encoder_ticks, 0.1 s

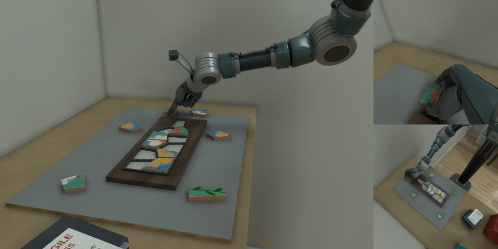R joints 11 37 -21 76 -8 -55 121, 575 -423 33, 54 8 -84, 14 -99 -1, 29, tips 15 16 124, 15 77 125, 7 43 71, -10 40 63, -21 39 56. Torso joints 800. Base. Camera 276 502 354, 24 -90 -36, -97 -26 0
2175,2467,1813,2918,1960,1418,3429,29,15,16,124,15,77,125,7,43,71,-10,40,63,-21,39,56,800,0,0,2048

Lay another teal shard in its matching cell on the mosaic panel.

2160,2445,1821,3005,1929,1309,3446,14,16,34,121,17,59,122,7,43,68,-10,40,60,-20,40,54,800,0,0,2048
